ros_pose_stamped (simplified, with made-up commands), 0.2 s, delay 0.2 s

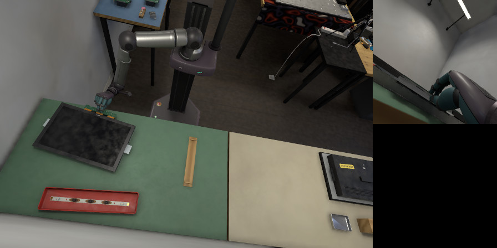R 469 -439 895, 92 -17 -36, 36 -7 93, 0, tips 14 41 124, 23 52 124, 6 53 124, -10 43 55, -22 42 51. Base. Camera 996 -12 1922, -48 7 -87, -15 97 16
pose: {position: {x: 0.4695, y: -0.4389, z: 0.8948}, orientation: {x: 0.635, y: 0.528, z: 0.363, w: 0.432}}
gripper: {position: 0.0000}
thumb: {thumb_x: 0.0145, thumb_y: 0.0408, thumb_z: 0.1238}
index: {index_x: 0.0235, index_y: 0.0517, index_z: 0.1245}
middle: {middle_x: 0.0060, middle_y: 0.0526, middle_z: 0.1241}
ring: {ring_x: -0.0098, ring_y: 0.0429, ring_z: 0.0555}
little: {little_x: -0.0219, little_y: 0.0422, little_z: 0.0508}
base: {forward: 0.0000, left: 0.0000, turn_left: 0.000}

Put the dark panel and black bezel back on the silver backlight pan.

pose: {position: {x: 0.4680, y: -0.4391, z: 0.8898}, orientation: {x: 0.633, y: 0.537, z: 0.365, w: 0.422}}
thumb: {thumb_x: 0.0230, thumb_y: 0.0878, thumb_z: 0.0899}
index: {index_x: 0.0169, index_y: 0.0262, index_z: 0.1090}
middle: {middle_x: 0.0039, middle_y: 0.0271, middle_z: 0.1063}
ring: {ring_x: -0.0100, ring_y: 0.0427, ring_z: 0.0556}
little: {little_x: -0.0216, little_y: 0.0421, little_z: 0.0508}
base: {forward: 0.0000, left: -0.0001, turn_left: 0.000}
